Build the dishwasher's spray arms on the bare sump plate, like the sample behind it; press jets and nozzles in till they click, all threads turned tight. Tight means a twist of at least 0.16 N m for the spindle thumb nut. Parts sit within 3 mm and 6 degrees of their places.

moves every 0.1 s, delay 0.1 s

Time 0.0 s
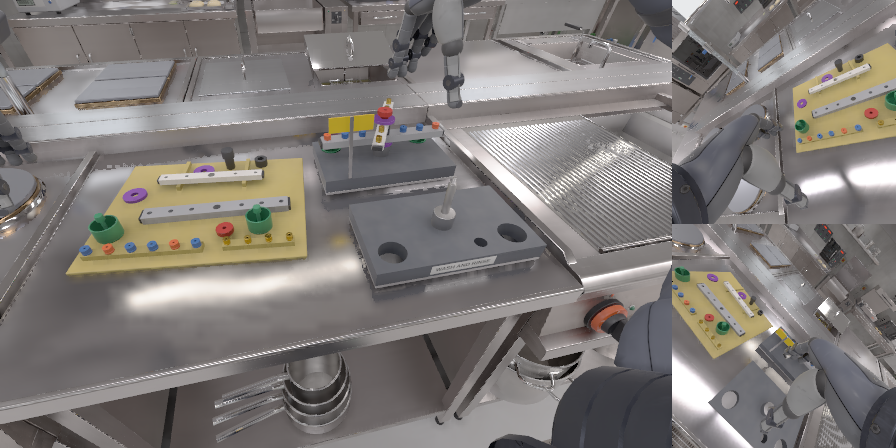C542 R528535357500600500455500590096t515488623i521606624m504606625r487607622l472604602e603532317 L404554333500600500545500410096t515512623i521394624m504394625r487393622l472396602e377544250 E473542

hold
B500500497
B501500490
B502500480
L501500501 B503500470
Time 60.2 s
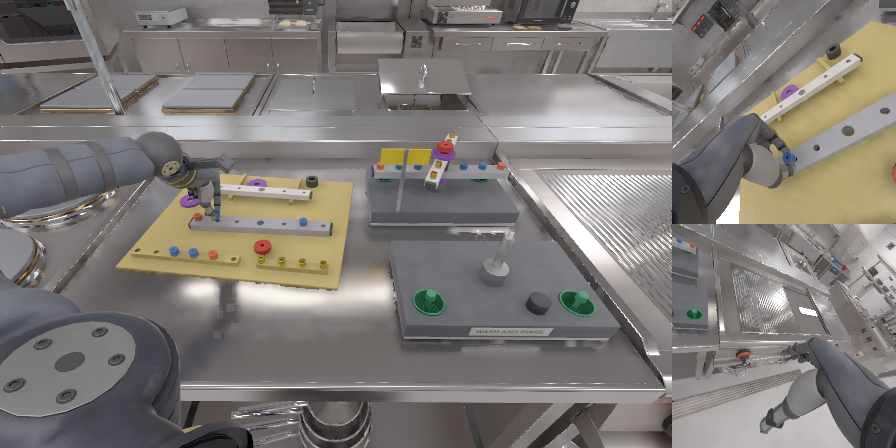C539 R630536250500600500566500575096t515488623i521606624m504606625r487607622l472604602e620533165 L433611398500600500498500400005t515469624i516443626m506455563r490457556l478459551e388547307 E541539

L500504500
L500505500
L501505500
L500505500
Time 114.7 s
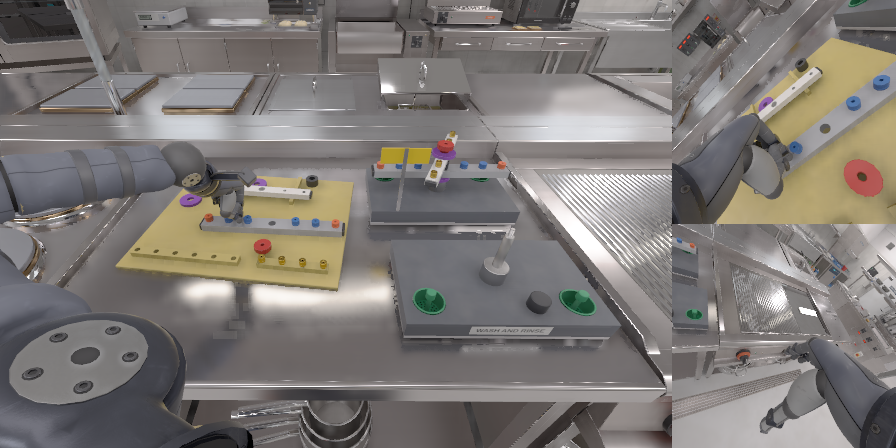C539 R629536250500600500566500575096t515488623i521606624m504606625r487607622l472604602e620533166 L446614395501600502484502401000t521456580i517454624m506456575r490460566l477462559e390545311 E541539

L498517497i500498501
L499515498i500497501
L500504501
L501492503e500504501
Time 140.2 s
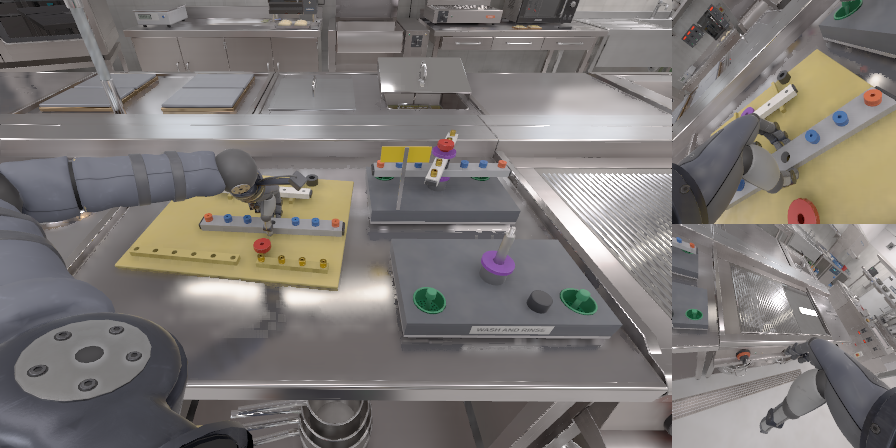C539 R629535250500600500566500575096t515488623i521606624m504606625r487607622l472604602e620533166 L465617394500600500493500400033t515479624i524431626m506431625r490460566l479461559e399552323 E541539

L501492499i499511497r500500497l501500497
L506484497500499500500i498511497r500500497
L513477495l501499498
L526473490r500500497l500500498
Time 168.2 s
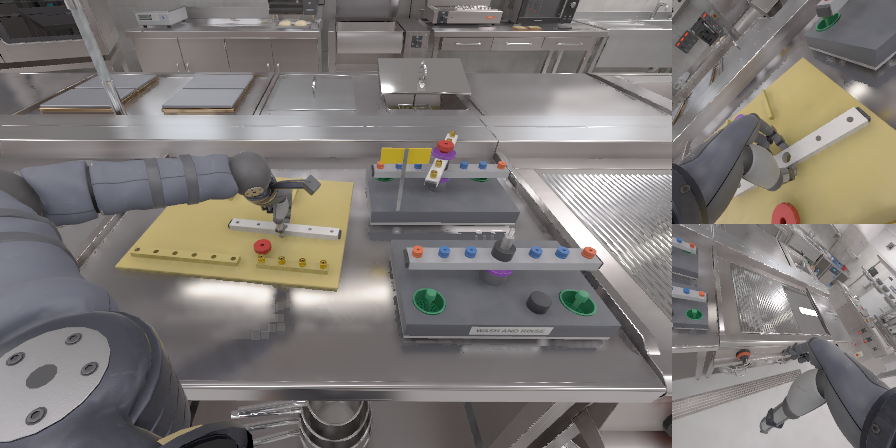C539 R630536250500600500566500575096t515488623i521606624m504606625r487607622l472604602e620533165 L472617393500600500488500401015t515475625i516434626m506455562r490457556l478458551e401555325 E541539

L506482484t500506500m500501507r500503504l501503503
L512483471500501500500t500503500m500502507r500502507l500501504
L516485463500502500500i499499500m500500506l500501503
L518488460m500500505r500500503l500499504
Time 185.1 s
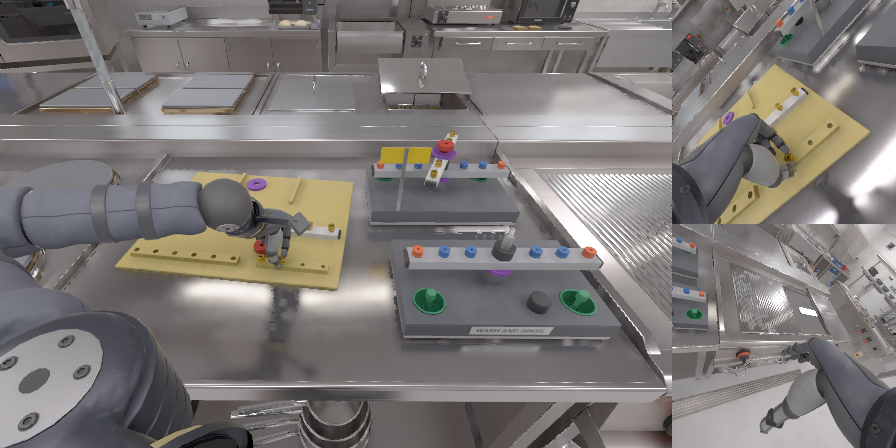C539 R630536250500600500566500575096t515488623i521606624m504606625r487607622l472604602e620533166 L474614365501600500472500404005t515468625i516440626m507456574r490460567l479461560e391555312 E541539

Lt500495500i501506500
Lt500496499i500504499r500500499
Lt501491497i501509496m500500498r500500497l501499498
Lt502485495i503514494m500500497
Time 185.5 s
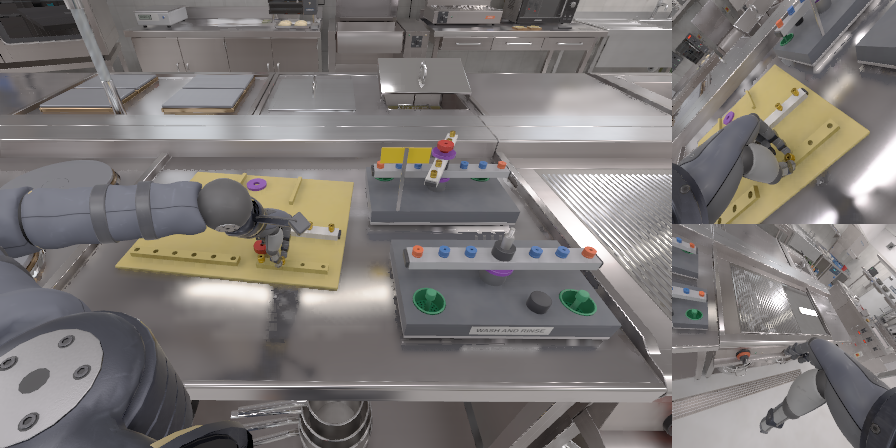C539 R630536250500600500566500575096t515488623i521606624m504606625r487607622l472604602e620533166 L474614365501600500472500404002t515467625i516443626m507456574r490460566l479461560e391555312 E541539

Lt502485495m500500497r500500497l501500497
L500497500t502485495i502514495m500500497r500500497l500500497
L499493501m500500497r500500497
L497487504500499501500m500500497r500500497l500500498
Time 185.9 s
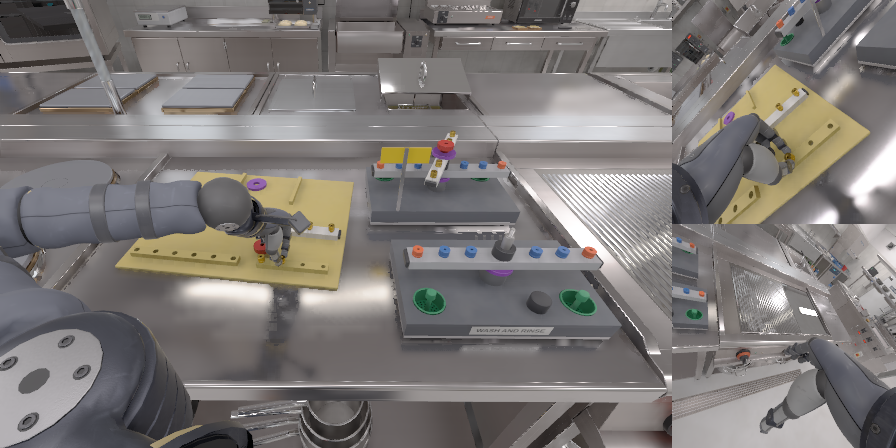C539 R630536250500600500566500575096t515488623i521606624m504606625r487607622l472604602e620533166 L474613365501600500472500404000t514465624i517443626m507456570r490460562l479461556e391555312 E541539

L494482510500496500500m500500497r500500497l501499498
L488483522500491500500
L481488533500487500500m500500497r500499497l500499498
L479494537500485500500
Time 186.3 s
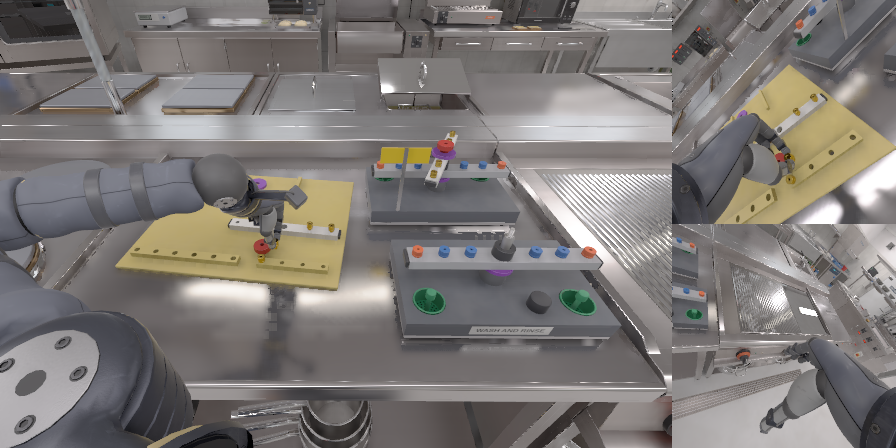C539 R629536250500600500566500575096t515488623i521606624m504606625r487607622l472604602e620533166 L469606372500600500482500402000t514465624i516443626m507456567r490460559l479460554e391555313 E541539

L478499537500484500500m500500497l500500498
L479503537501484500500
L480506535501486501500t503486495m500499498r499499499l500499499
L485510526500491501500
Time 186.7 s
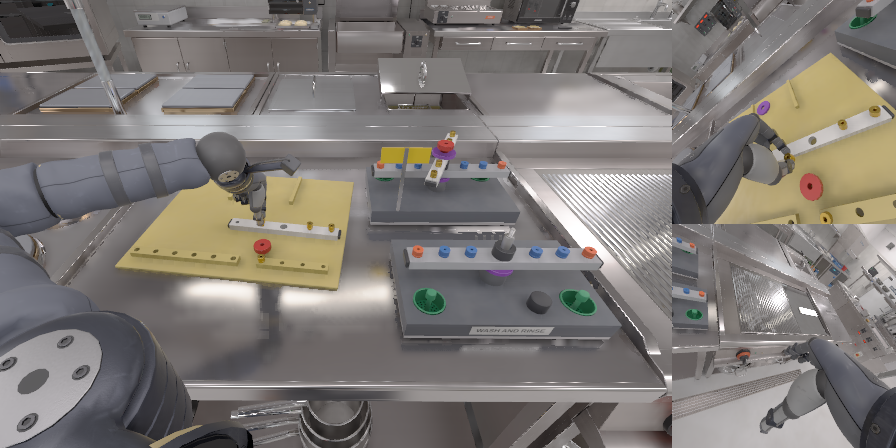C539 R629536250500600500566500575096t515488623i521606624m504606625r487607622l472604602e620533166 L459607391500600500508500400000t514465624i516443626m507456563r490459557l479459551e395554318 E541539

L491513515
L496509506r500498499
hold
hold
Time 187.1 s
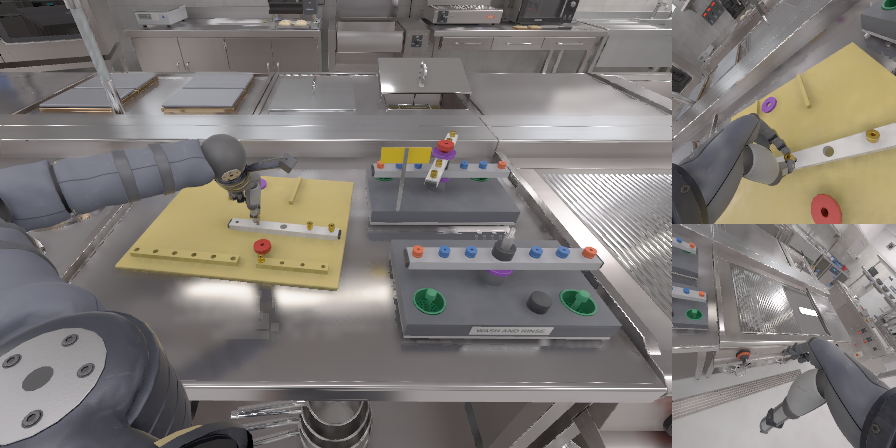C539 R630536250500600500566500575096t515488623i521606624m504606625r487607622l472604602e620533165 L456611395500600500511500401001t515465624i516443626m507455563r490458556l478458551e396554319 E541539

hold
L500500500
hold
hold
L499501499503500499500
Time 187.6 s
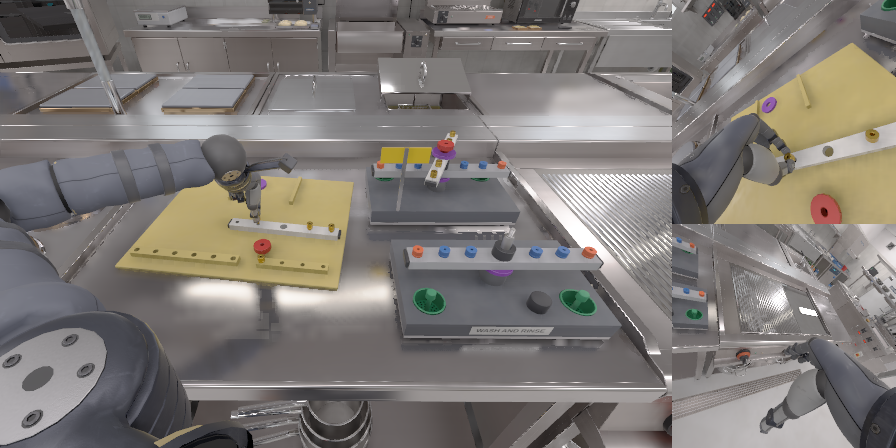C539 R630536250500600500566500575096t515488623i521606624m504606625r487607622l472604602e620533166 L457610395500600500511500401001t515465624i516443626m507455563r490457556l478458551e396554319 E541539

L499501499506500499500
Re500500499 L499502499504500499500e496504495
L500503499
L500502500
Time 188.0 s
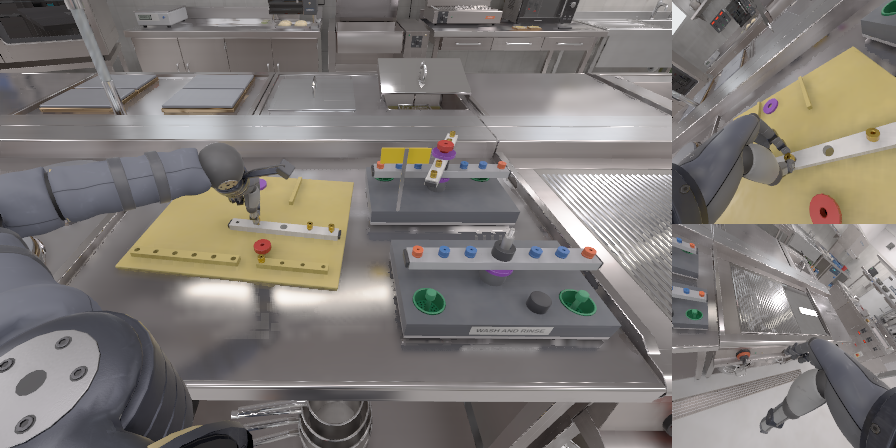C539 R629536250500600500566500575096t515488623i521606624m504606625r487607622l472604602e620533166 L456611395501600505510505401001t515465624i516443626m507455563r490457556l478458551e395555318 E541539

L500502500
hold
hold
hold
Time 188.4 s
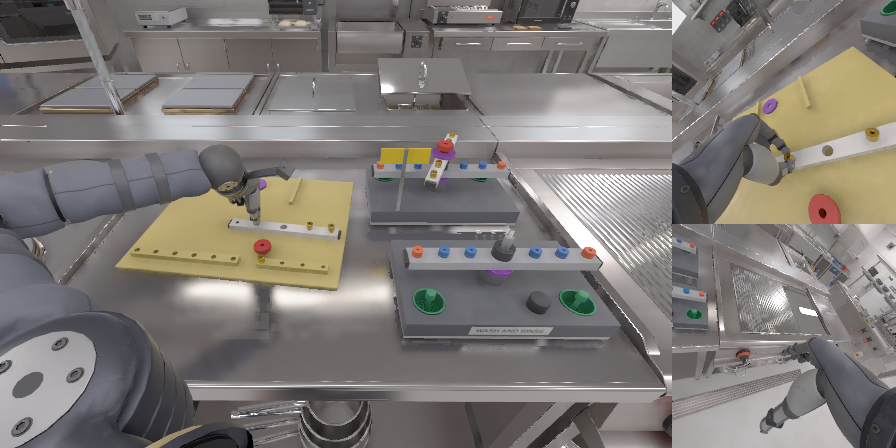C539 R629536250500600500566500575096t515488623i521606624m504606625r487607622l472604602e620533166 L456612395501600505510505401001t515465624i516443626m507455563r490457556l478458551e394555318 E541539

L500503500
L500505500
L500507500
L499509500
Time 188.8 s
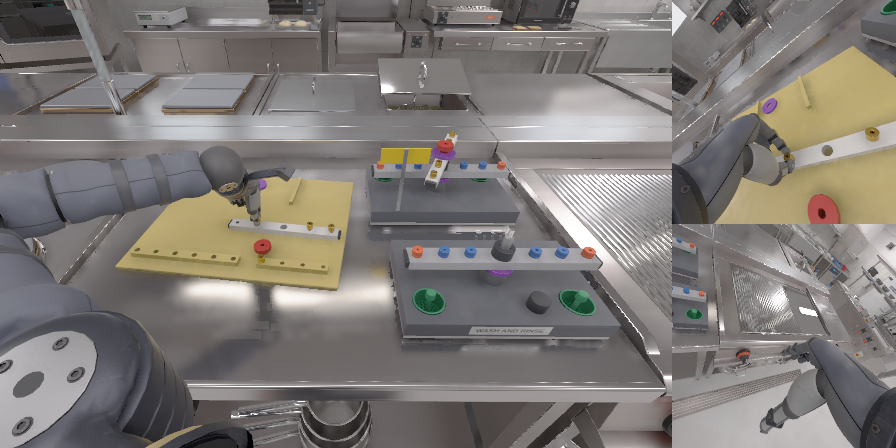C539 R629536250500600500566500575096t515488623i521606624m504606625r487607622l472604602e620533166 L456612395501600506511505401001t515465624i516443626m507455563r490457556l478458551e394555318 E541539

L499508500
hold
L499507500
hold
Li503516494
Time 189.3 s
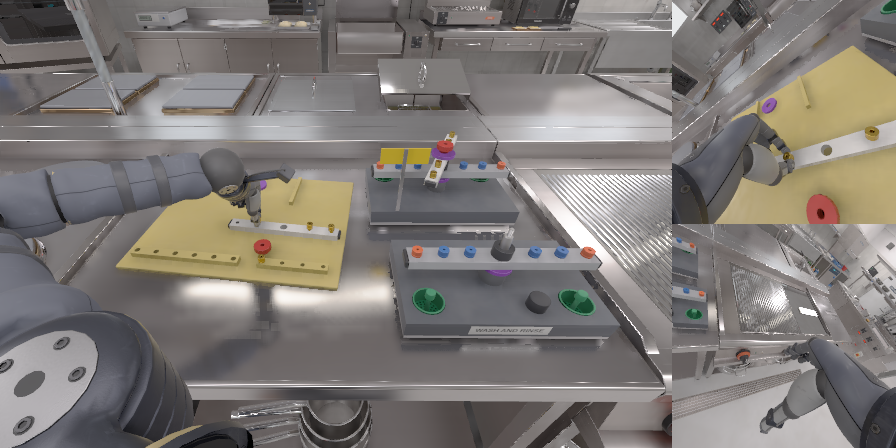C539 R629536250500600500566500575096t515488623i521606624m504606625r487607622l472604602e620533166 L456613395502600506510506401000t515465624i516443626m507455563r490457556l478458551e394555318 E541539

L499508500
L498509499
L498510499
L499511499
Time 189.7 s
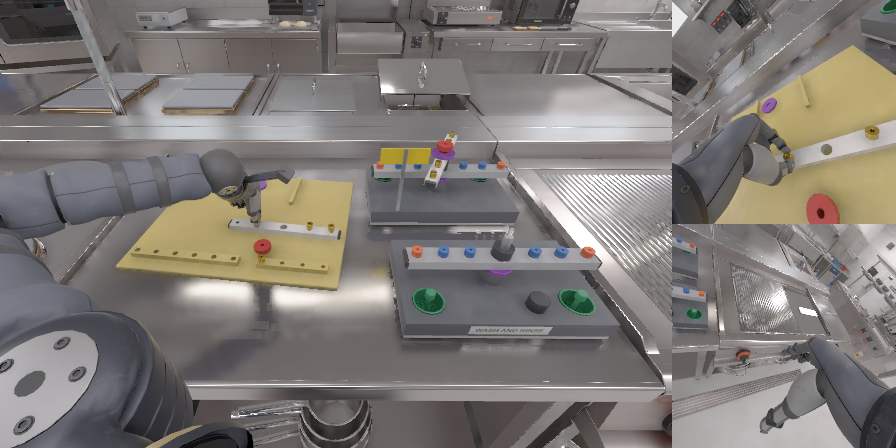C539 R629536250500600500566500575096t515488623i521606624m504606625r487607622l472604602e620533166 L456613395502600506510506401000t515464624i517443626m507455563r490457556l478458551e394555318 E541539

L499511499
L498510499499500501500
L498505500
L498501500
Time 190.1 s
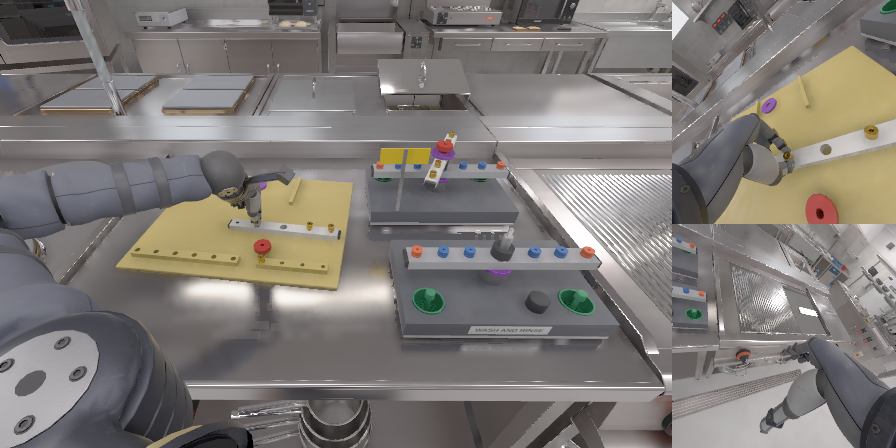C539 R629536250500600500566500575096t515488623i521606624m504606625r487607622l472604602e620533166 L456613395501600507510507401000t515464624i517443626m507455563r490457556l478458551e394555318 E541539

L499501500
hold
hold
hold
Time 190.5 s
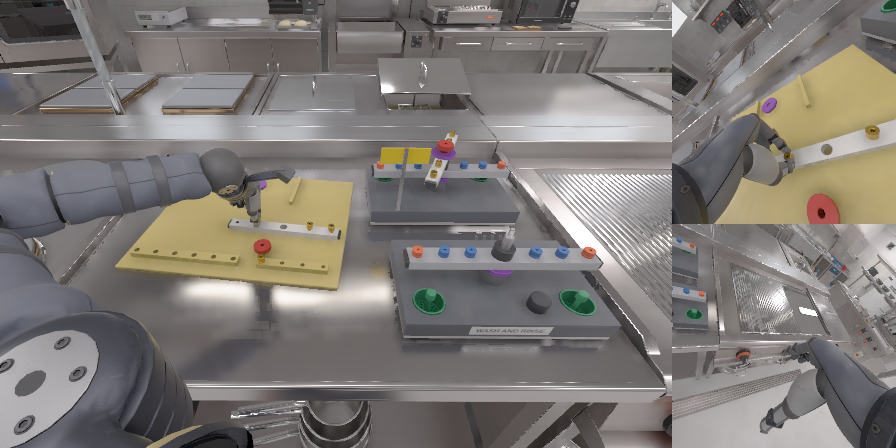C539 R629536250500600500566500575096t515488623i521606624m504606625r487607622l472604602e620533166 L456613395501600506510506401000t515465624i517443626m507455563r490457556l478458551e394555318 E541539

L500501500t502489497i501513495
L500500500t500496499i500504499
Lt500501500i500499500
L499498500t501502500i501498500
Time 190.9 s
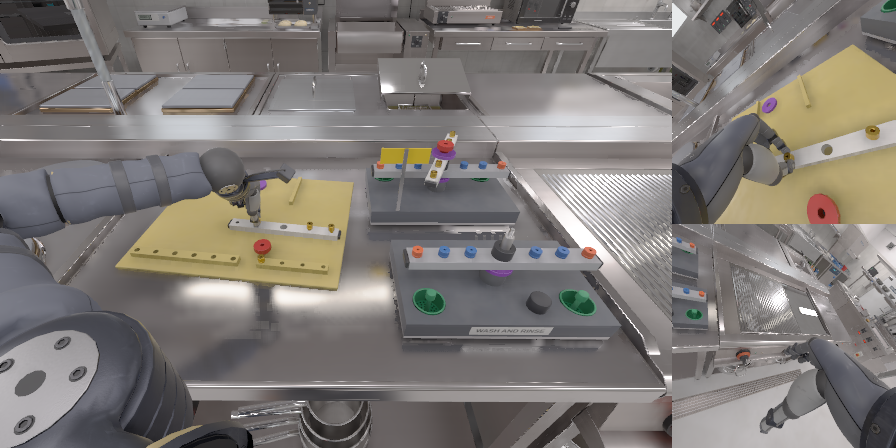C539 R629536250500600500566500575096t515488623i521606624m504606625r487607622l472604602e620533166 L456613394501600506510505401002t515466624i516443626m507455563r490457556l478458551e394555318 E541539

L500490498t500503500i500497500
L501483495500502500500t500504500i500496500
L503485489500509500500t500508500i499490500m500501505r500502504l501502502
L504490484499515500500t500506500m500501504r500501504l501503503
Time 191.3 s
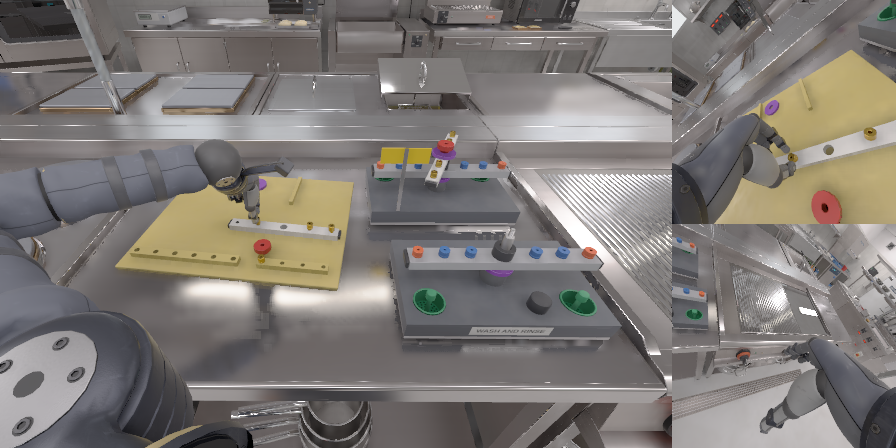C539 R629536250500600500566500575096t515488623i521606624m504606625r487607622l472604602e620533165 L456608393501600506507505400008t515470624i516438626m507455563r490457556l478458551e394555316 E541539

L504494482499518500500m499501508r500502507l500502505
L505497483499519500500m499500506
L505498484499519501500t500501500m500500506r500500504l500500503
L504498484499519501500m500500502r500500502e493503486
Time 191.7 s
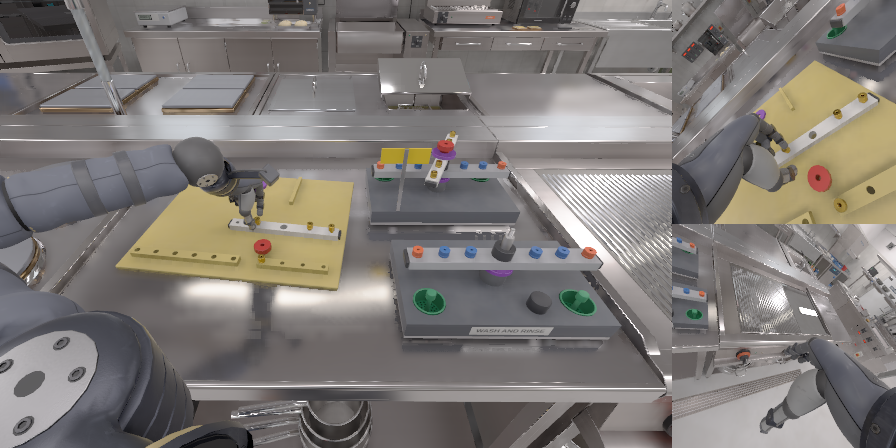C539 R630536250500600500566500575096t515488623i521606624m504606625r487607622l472604602e620533166 L459606384501600504476504403016t515475624i516430626m506457572r490460563l478461557e389555308 E541539

L504498483499519500500m500500502r500500502l501500502
L504499484499518500500
L504500484499518501500l500500502
L504500483499519501500r500500501l500500501
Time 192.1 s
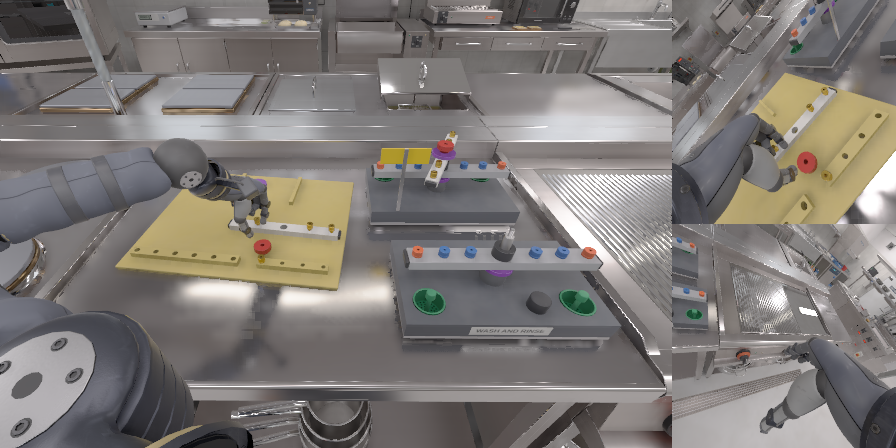C539 R630536250500600500566500575096t515488623i521606624m504606625r487607622l472604602e620533166 L460605378501600502453502412017t515475624i516430626m506457574r490460565l479461559e387556304 E541539

L504500482499519501500
L505502482499518501500
L505506483499513500500e498503494
L504510485499507500500
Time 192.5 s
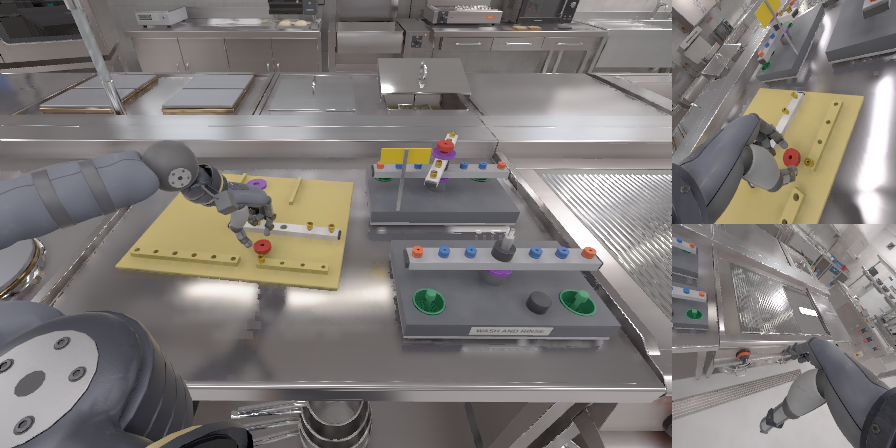C539 R630536250500600500566500575096t515488623i521606624m504606625r487607622l472604602e620533166 L463606369500600501430501429017t515475624i516430626m506457574r490460566l479461559e385555300 E541539

L502507491
hold
hold
L500500500500500500500
L500502500t500497500i500506499
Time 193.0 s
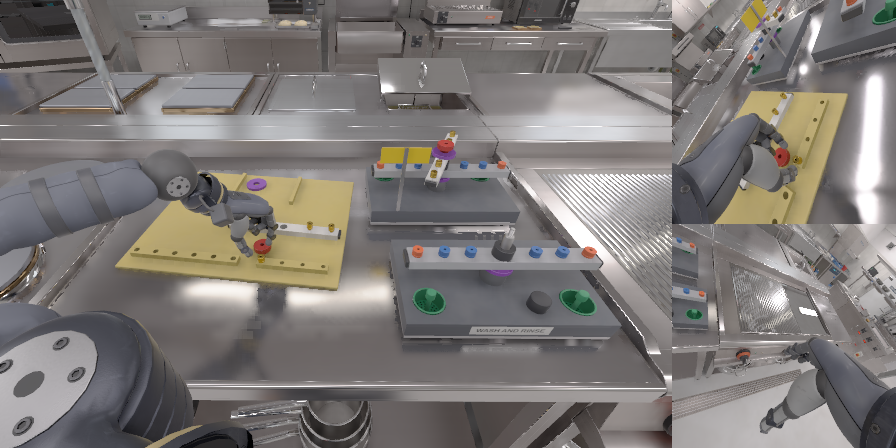C539 R629536250500600500566500575096t515488623i521606624m504606625r487607622l472604602e620533166 L463608367500600500428500431017t515475624i516430626m506457574r490460566l479461559e384556299 E541539

L501508499t500496500
L501514499t500496500i500506500
L500513499t500496500i500504500
L500510500t500497500i500504500
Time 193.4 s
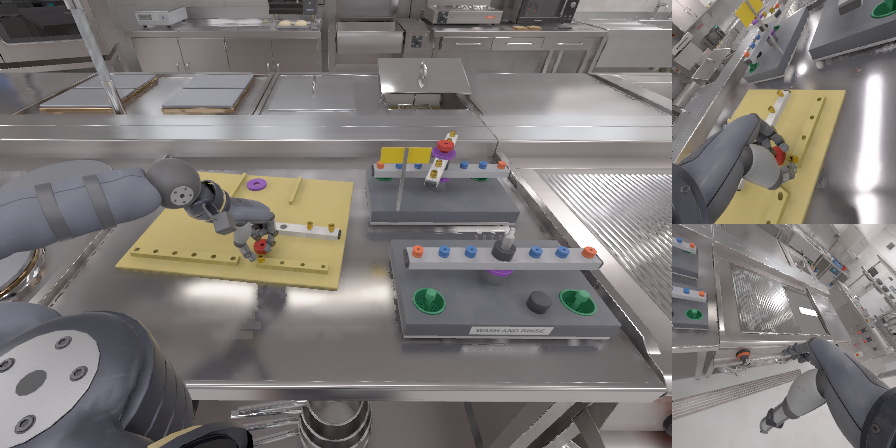C539 R629536250500600500566500575096t515488623i521606624m504606625r487607622l472604602e620533166 L463613366500600500428500431009t515471624i516437626m506457574r490460566l479461559e385555299 E541539

L500505500t500497500i500505500
Lt500497500i500504500
Lt499496500i500505500
L500500500t500496500i501505500
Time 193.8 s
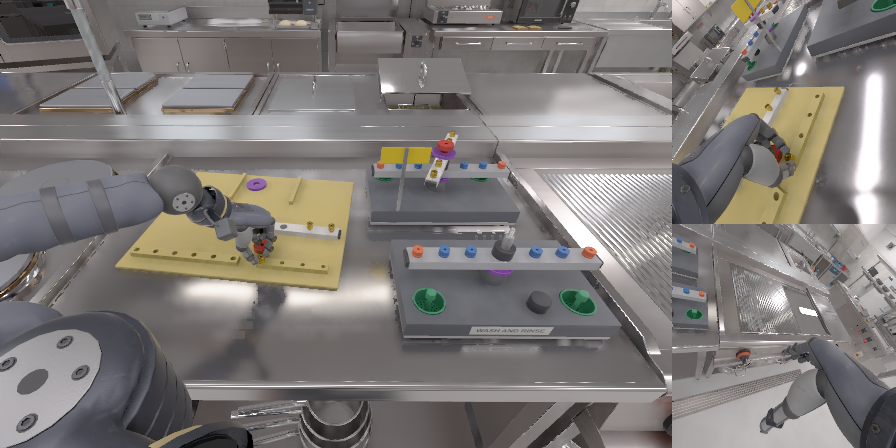C539 R629536250500600500566500575096t515488623i521606624m504606625r487607622l472604602e620533166 L463614366500600500428500431004t515468624i516441626m506457574r490460566l479461559e385555299 E541539

Lt500498499i501504499
Lt501492497i501508496m500500498r500500498l500500498
Lt501487495i502513494m500500497r500500497l501500497
Lt501486496m500500497r500500497
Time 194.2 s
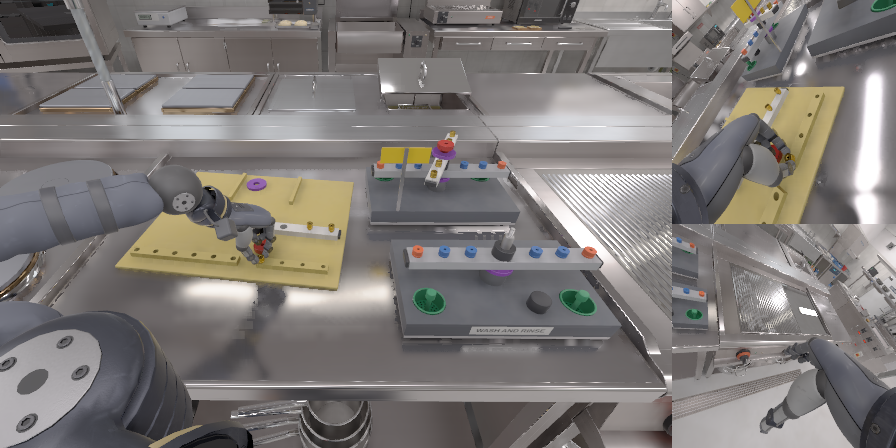C539 R630536250500600500566500575096t515488623i521606624m504606625r487607622l472604602e620533166 L463614366500600500428500431002t515467624i516444625m506456573r490460565l478461558e385555299 E541539

L500497500m500500497r500500497l501499497
L500493501500501500500m500500497r500500497
L497486504500502500500m500500497r500500497l500499498
L493481510500504500500m500500497r500500497l500500498
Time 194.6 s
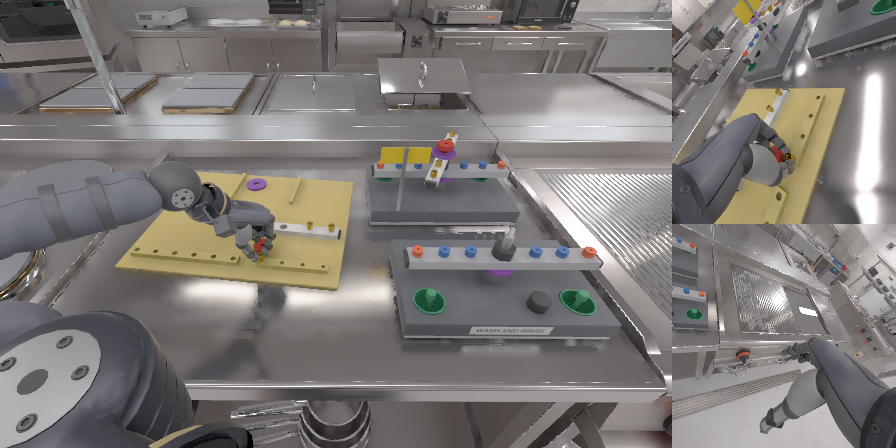C539 R630536250500600500566500575096t515488623i521606624m504606625r487607622l472604602e620533166 L463611367500600500427500432001t515466624i516444625m506456569r490460561l479460555e385555299 E541539

L486483522500509500500e503504507
L479488533500513500500m500500497r500499497l500499498e506506514
L476494539500515500500e509504520
L475499540500516500500m500500497e512501525
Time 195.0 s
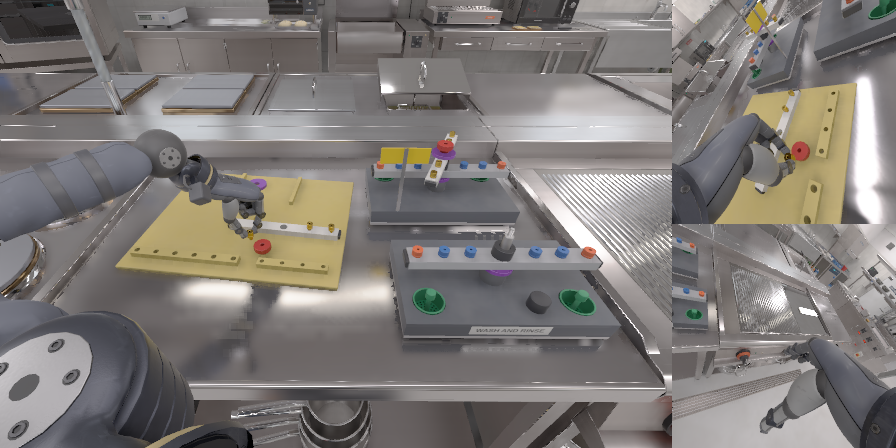C539 R629536250500600500566500575096t515488623i521606624m504606625r487607622l472604602e620533166 L455606380500600500416500446001t515466624i516444625m506456565r490459557l479459552e387557305 E541539

L475503538500516500500m500499498r499499499l500499499e515501528
L477506535500514500500
L483510526501509501500
L490513516m500500499r500499499
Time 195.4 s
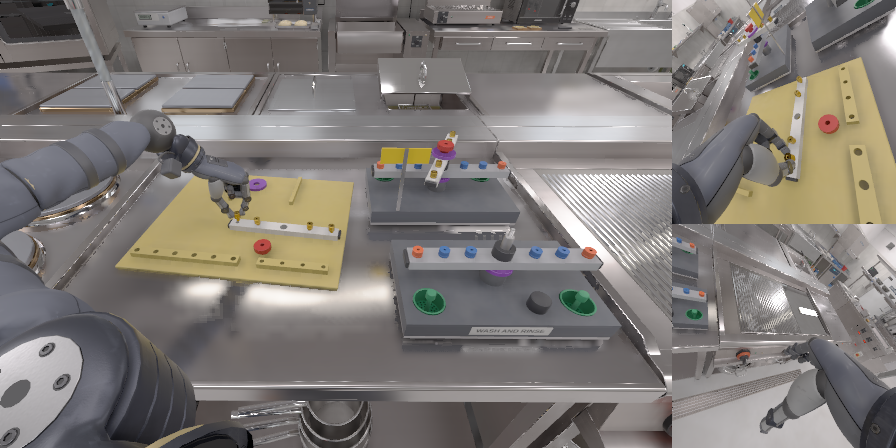C539 R630536250500600500566500575096t515488623i521606624m504606625r487607622l472604602e620533165 L446607394501600499407500462001t515466624i516444625m506455563r490458557l478458551e392557314 E541539

L495509507
hold
hold
hold
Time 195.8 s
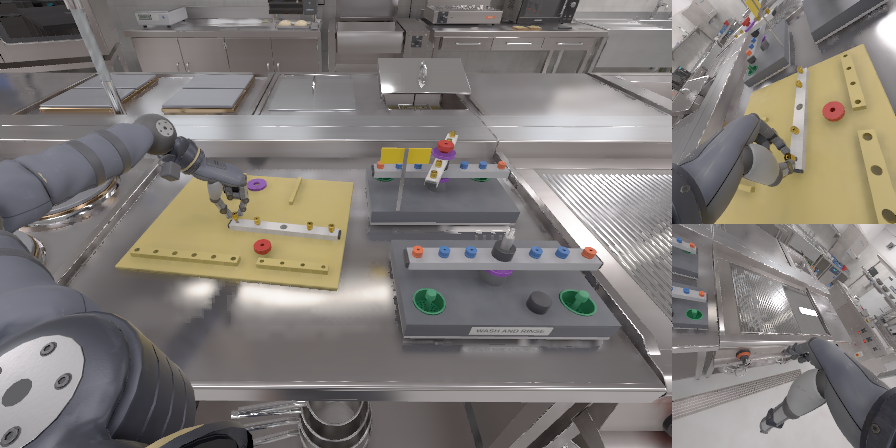C539 R630536250500600500566500575096t515488623i521606624m504606625r487607622l472604602e620533166 L444611397500600500407500464001t515466624i516444625m506455563r490457556l478458551e394556317 E541539

hold
L500501500
L501502500500500499500
L501503499
L500503500
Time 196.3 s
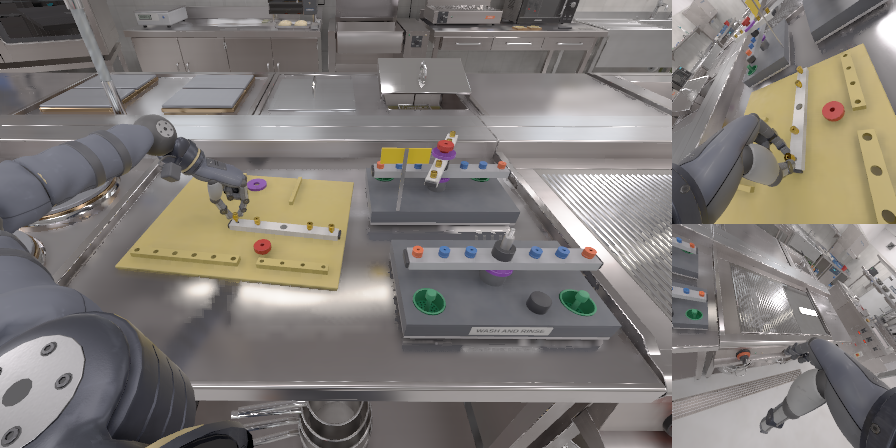C539 R630536250500600500566500575096t515488623i521606624m504606625r487607622l472604602e620533165 L444611397500600500407500464001t515466624i516444625m506455563r490457556l478458551e394556317 E541539

L500502500
L500501500
hold
hold
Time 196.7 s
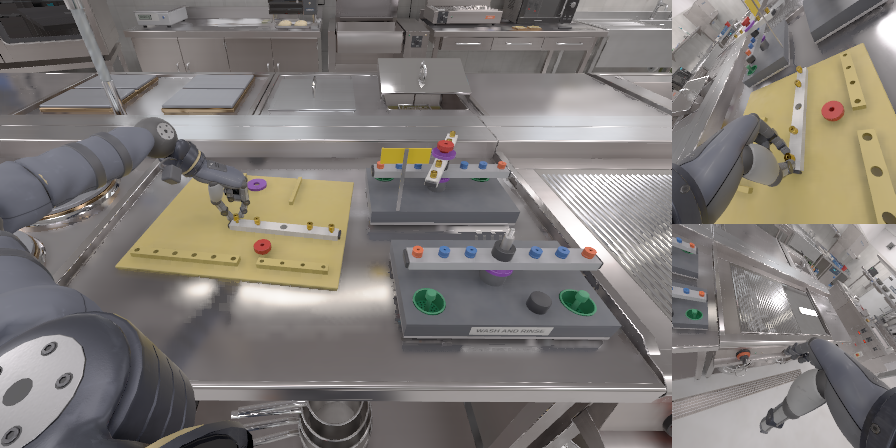C539 R629536250500600500566500575096t515488623i521606624m504606625r487607622l472604602e620533166 L444612397500600500407501464001t515466624i516444625m506455563r490457556l478458551e394556317 E541539

L500501500
hold
L500502500
Lt502487496
hold
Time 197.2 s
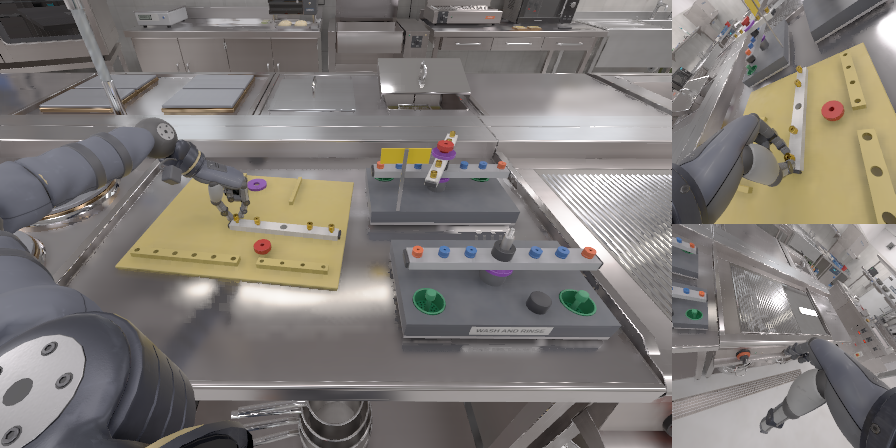C539 R629536250500600500566500575096t515488623i521606624m504606625r487607622l472604602e620533166 L444612397500600500407501464001t515466624i516444625m506455563r490457556l478458551e394556317 E541539

hold
L500503500
L500505501
L500507501499500501500
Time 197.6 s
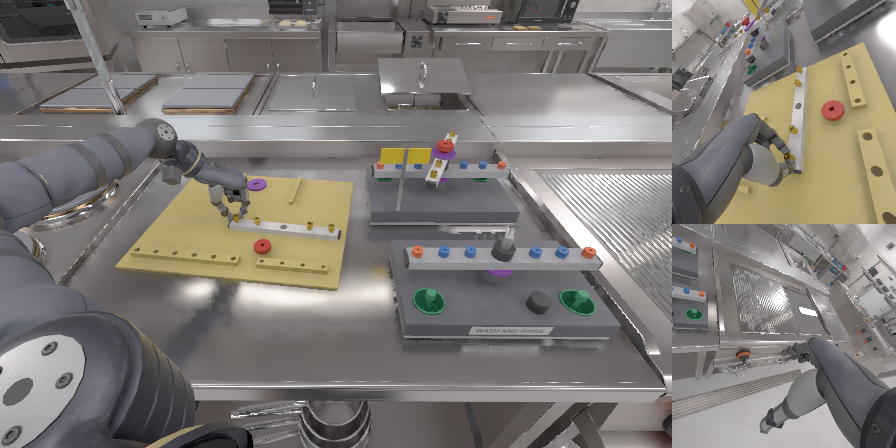C539 R629536250500600500566500575096t515488623i521606624m504606625r487607622l472604602e620533166 L444612397501600500407501464001t516466624i516444625m506455563r490457556l478458551e394556317 E541539

L499508500
L499507499
hold
L499506500
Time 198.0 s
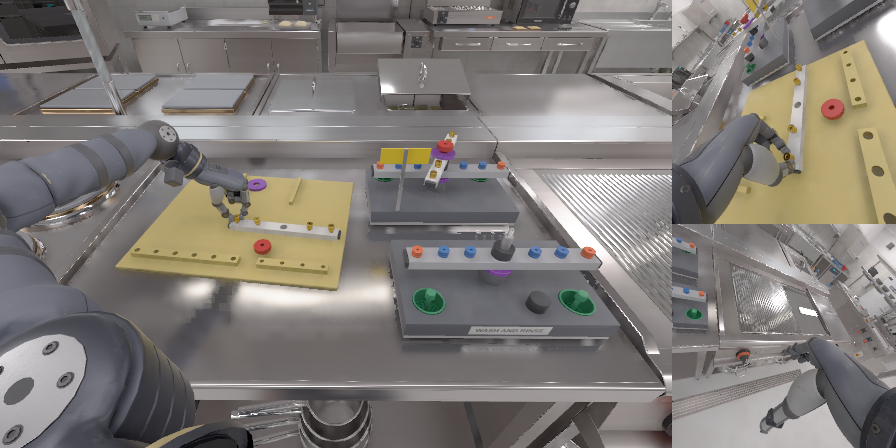C539 R629536250500600500566500575096t515488623i521606624m504606625r487607622l472604602e620533166 L444613397500600500407500463001t516466624i516444625m506455563r490457556l478458551e395556318 E541539

hold
hold
L499507500t502486495
L499508500
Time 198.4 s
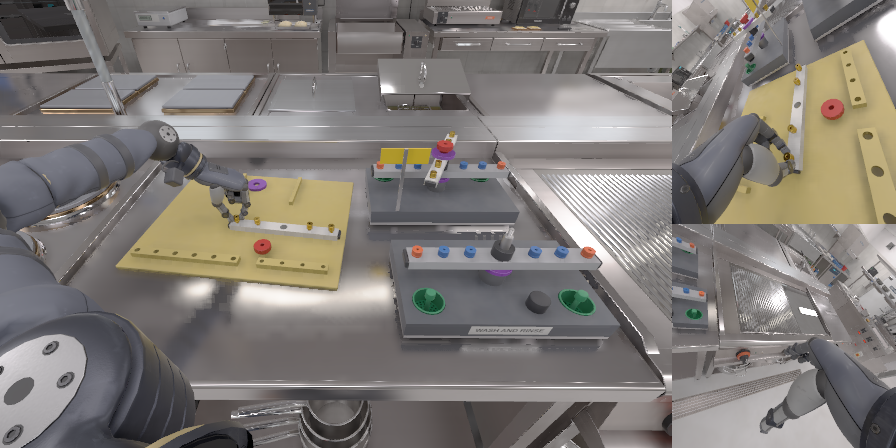C539 R629536250500600500566500575096t515488623i521606624m504606625r487607622l472604602e620533166 L444613397500600500407500463001t516466624i516444625m506455563r490457556l478458551e395556318 E541539

L499509500
L498510500
L498510500
L498509500
